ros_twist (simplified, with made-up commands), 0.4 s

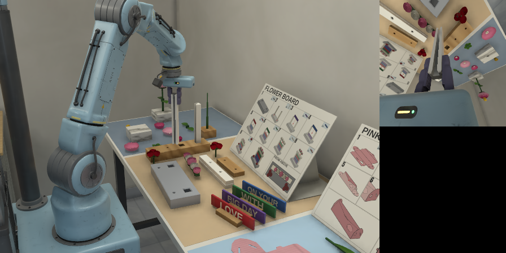R 441 296 255, 0 1 -100, -77 63 0, 19. Base. Camera -44 -934 663, 38 85 -36, 91 -41 -1

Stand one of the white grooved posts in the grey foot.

twist: {linear: {x: -0.080, y: -0.110, z: -0.030}, angular: {x: 0.00, y: -0.01, z: 1.03}}
gripper: {position: 0.000}
cmd_vel: {linear: {x: 0.000, y: 0.000}, angular: {z: 0.000}}
